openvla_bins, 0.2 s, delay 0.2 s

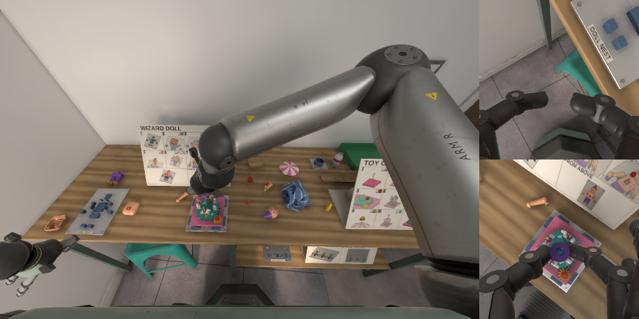R -128 83 542, -34 26 90, 77 -47 43, 14, tips 0 -16 144, 23 78 145, 0 16 146, -23 77 145. L -597 317 532, -36 43 83, 58 -59 56, 20, tips 0 20 129, 23 -103 129, 0 -18 130, -23 -103 129. Base. Head 0 46. Camera 676, 0 -69 -72

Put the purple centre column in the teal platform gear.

128 128 129 128 128 128 1 128 128 128 128 128 128 128 128 128 128 128 128 128 128 128 128 128 128 42 128 128 128 128 128 128 128 128 128 128 128 128 128 128 128 128 128
